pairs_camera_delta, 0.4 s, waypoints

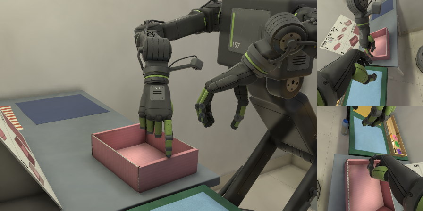R 8 85 891, -2 90 43, 2 43 -90, 0, tips 33 78 95, 29 105 123, 5 41 64, -10 37 58, -22 37 55. L 137 33 778, -3 95 31, 91 15 -37, 37, tips 15 -21 125, 21 -73 125, 4 -72 125, -13 -73 121, -28 -75 109. Base. Camera 438, 3 -95 -31

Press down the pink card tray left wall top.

R: position x=+0 y=+8 z=+7 grip=+1 thumb thumb_x=+0 thumb_y=+0 thumb_z=+0 index index_x=+0 index_y=+2 index_z=+0 middle middle_x=+0 middle_y=-1 middle_z=+1 ring ring_x=+0 ring_y=+0 ring_z=+0 little little_x=+0 little_y=+0 little_z=+0 | L: position x=+0 y=-1 z=+1 grip=+1 thumb thumb_x=+0 thumb_y=+1 thumb_z=+0 index index_x=+0 index_y=+0 index_z=+0 middle middle_x=+0 middle_y=+0 middle_z=+0 ring ring_x=+0 ring_y=+1 ring_z=+0 little little_x=+0 little_y=+0 little_z=+0 | base forward=+0 left=+0 turn_left=+0.0
